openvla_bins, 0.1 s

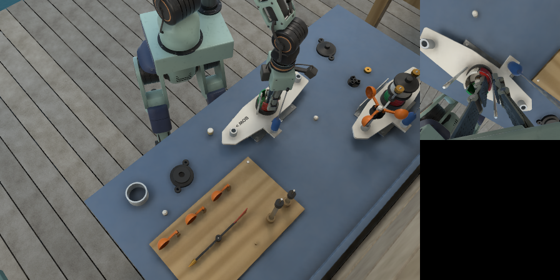R 190 -117 1070, 0 47 88, 6 88 -47, 14. Base. Camera 1004, 0 -47 -88

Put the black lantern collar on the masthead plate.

128 127 125 128 128 128 26 128 128 128
